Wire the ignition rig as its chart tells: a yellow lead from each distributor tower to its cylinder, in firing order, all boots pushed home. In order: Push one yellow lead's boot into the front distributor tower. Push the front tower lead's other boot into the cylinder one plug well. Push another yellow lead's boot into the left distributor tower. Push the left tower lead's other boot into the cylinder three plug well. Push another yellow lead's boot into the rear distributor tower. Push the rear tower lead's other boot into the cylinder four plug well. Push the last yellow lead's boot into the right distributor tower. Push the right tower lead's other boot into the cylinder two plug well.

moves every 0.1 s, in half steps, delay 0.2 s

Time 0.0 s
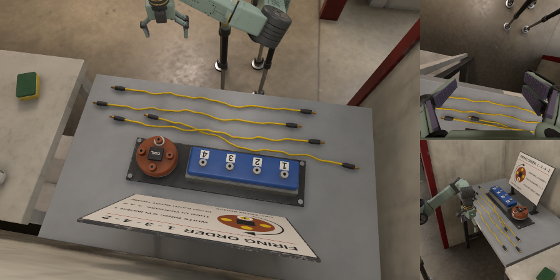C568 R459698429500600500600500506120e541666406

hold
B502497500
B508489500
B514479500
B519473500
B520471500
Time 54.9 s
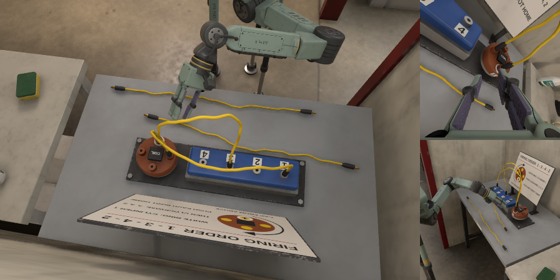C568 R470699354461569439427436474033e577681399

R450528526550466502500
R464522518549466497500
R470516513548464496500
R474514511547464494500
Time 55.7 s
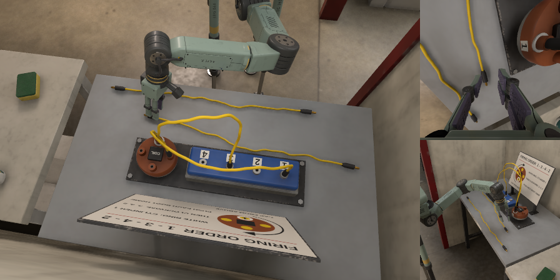C568 R451709363483598489461483410033e544678390

R491504504516488499500
R497504502507494500500
R498506501
R500506500
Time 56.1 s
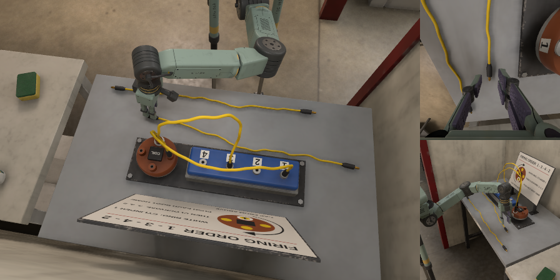C568 R448711364485599504473500404033e539680389

hold
hold
hold
R500510500
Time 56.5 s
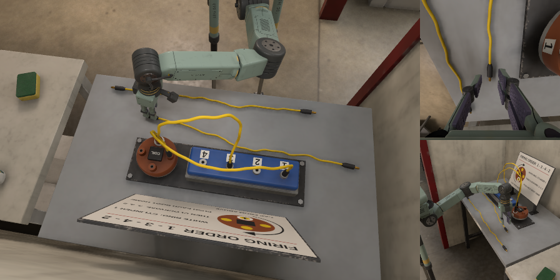C568 R448712364485599504473500404033e539680389

R500524500
R502538499
R503546500
R502544499
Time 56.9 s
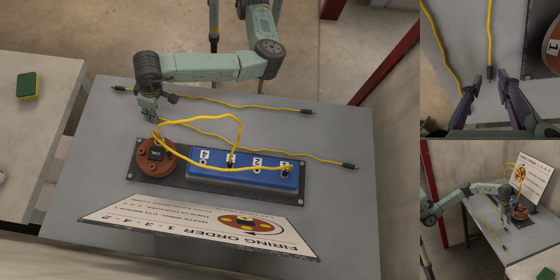C568 R449716364485599504473500404033e540682388

R502536499
R500524500
R500514500
R500506500
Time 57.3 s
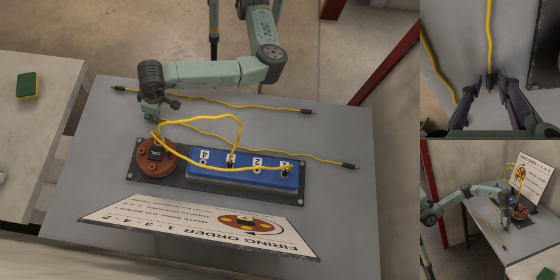C568 R449724364485599504473500404033e542686387

hold
R500502500500500500467
Re496508498
hold
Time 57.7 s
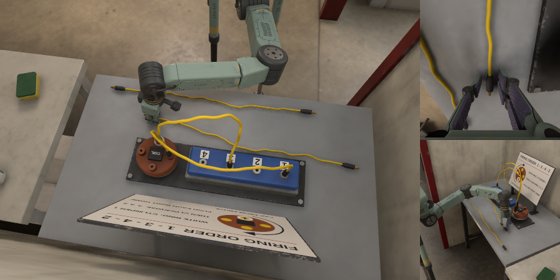C568 R449725364484599504473500404033e542686387

hold
hold
hold
hold
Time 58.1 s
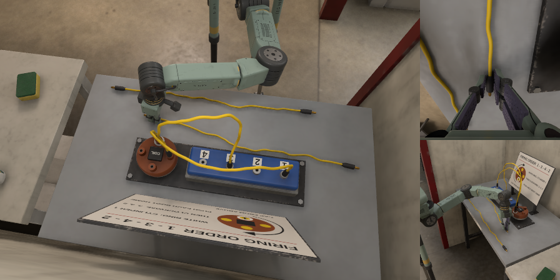C568 R449725364485599504473500404015e542687387

hold
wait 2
R500490500
R500476500
R499458498499500498500
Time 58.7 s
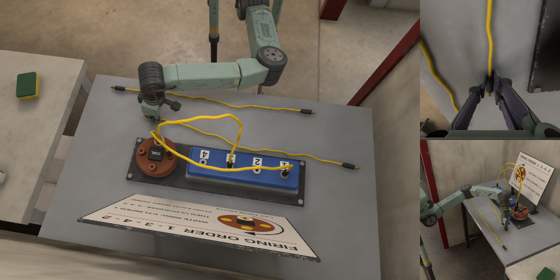C568 R449725364485599504473500404015e542687387

R495446496498500497500
R484442487493502493500
R468448476485504489500
R451464461476504480500
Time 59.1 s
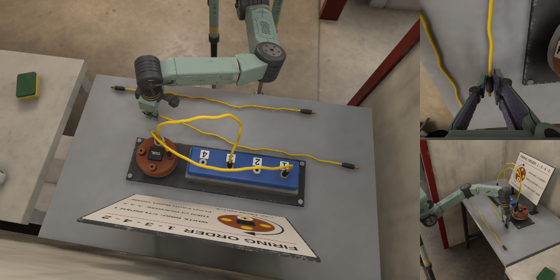C568 R448715363486599503473499404015e537680389

R436478450468506476500
R428486443463508472500
R430488439459508470500
R440482439460508467500
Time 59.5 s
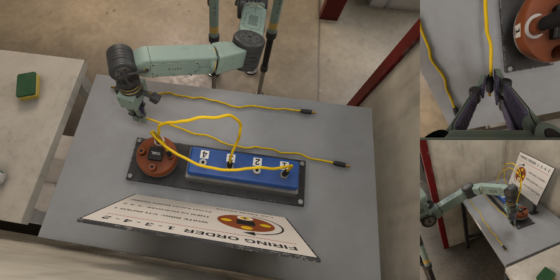C568 R437708354501599487468488406015e513673395

R460474443460510464500
R483464448462512463500
R504456453465512461500
R515450455466512458500
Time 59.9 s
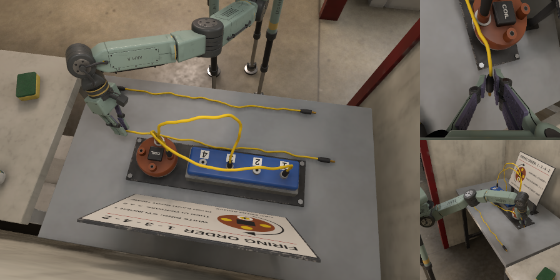C568 R426704342524589460456473414015e488673407

R521450456467512457500
R526454457471510455500
R535460456474508452500
R543468457479506449500
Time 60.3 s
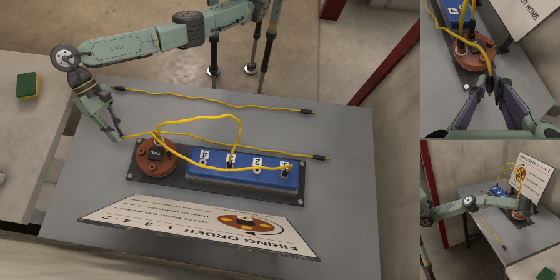C568 R430693332543567440441471425015e479674413

R552476459483504448500
R553484460486502452500
R552490463486500456500
R548498467489500464500
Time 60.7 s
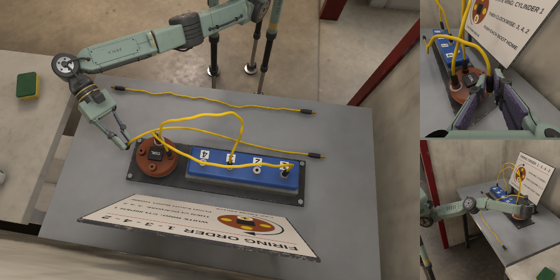C568 R441687322562534429429487431015e481676411

R538508471493500473500e529510472
R527514479497500485500e522514475
R519518482
R511514488
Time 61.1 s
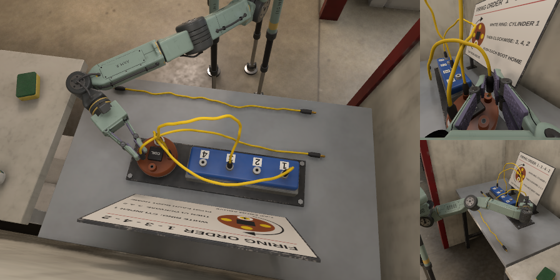C568 R449687317567517428427498431015e487677405

R505510494
R503506498
R502504499
hold
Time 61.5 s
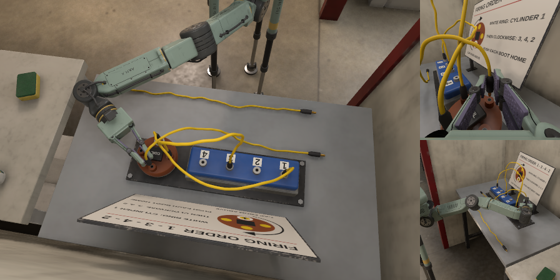C568 R451690315567517428427499432015e489678404

hold
hold
hold
hold
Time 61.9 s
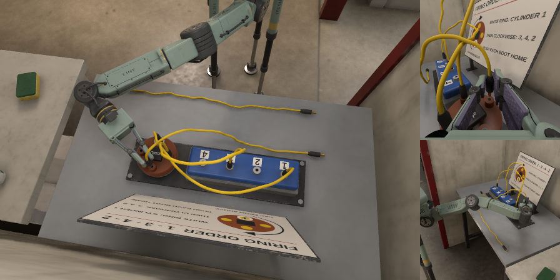C568 R452691314567517428427499432015e488678404

hold
hold
R500502500
R500508500
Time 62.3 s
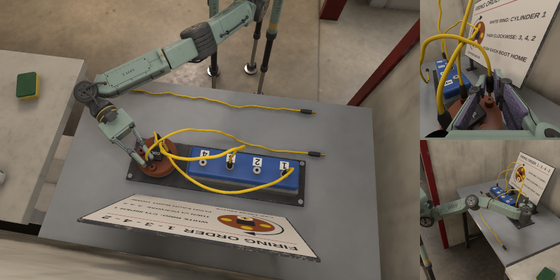C568 R452690314567517428427499432015e488678404

R500512500502500499500
R503512500
R501512502
R500512500
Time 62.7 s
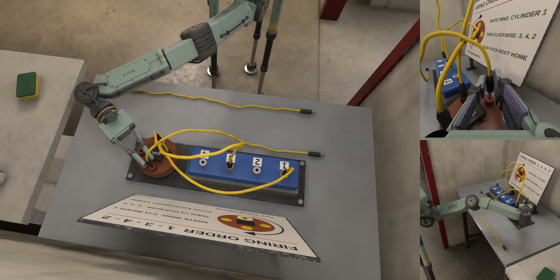C568 R452692314567517428427500432015e489679403

R497512500
R500512500
R500512500
R500514500
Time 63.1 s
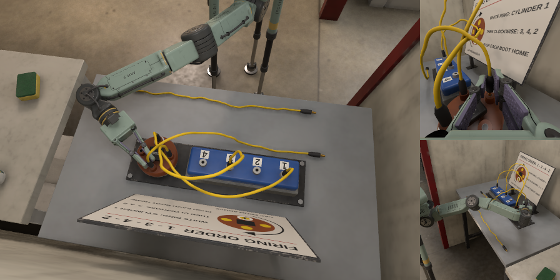C568 R452694314567517428427499432015e489679403

R500518500
R500520500
R500518500
R500522500
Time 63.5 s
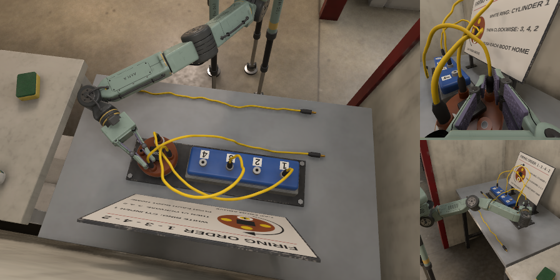C568 R452696315567516428427499432015e489680403

R500526500
R502528499
R502526499
hold
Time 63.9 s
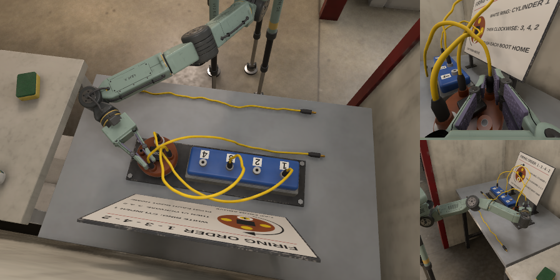C568 R452698315567515428427498432015e489681402

hold
hold
R502518499
R502510499
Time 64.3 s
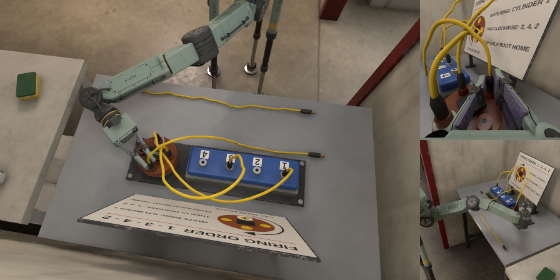C568 R452698315567514427427498432015e489681402

R502502499
R502496499
hold
hold
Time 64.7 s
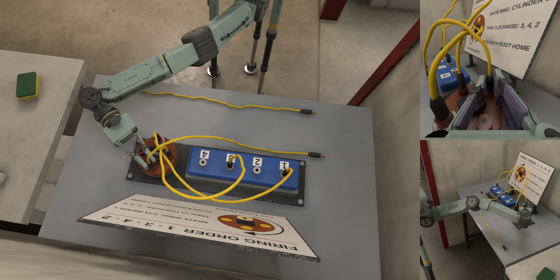C568 R452698314567517428427499432015e489681402

hold
R500498500500500500518
R500500500
hold
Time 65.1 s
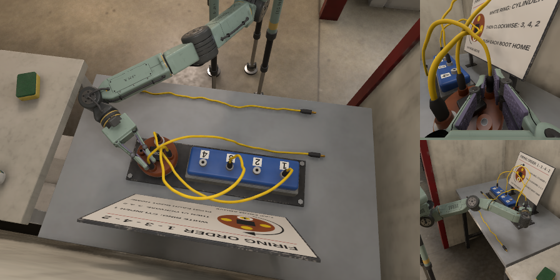C568 R452698314567517428427499432019e489681402

hold
hold
hold
R495498506
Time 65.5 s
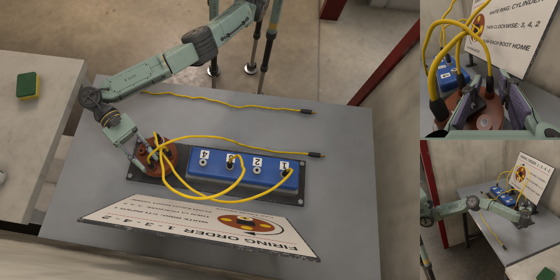C568 R452698314567517428427499432033e489681402

R488494514
R480486527501502502500
R472484537505506504500
R466484549509514506500
R463486558514522510500
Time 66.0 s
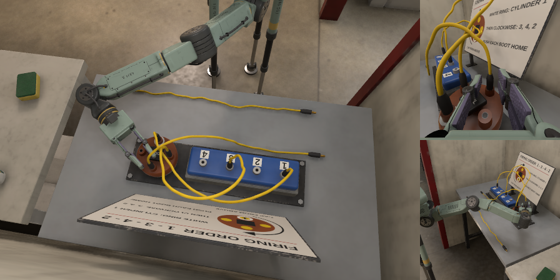C568 R447696320565519427426500433033e488678404

R463490565519530513500
R462494571523536518500
R464498574525538519500
R471500569525538514500e569474483
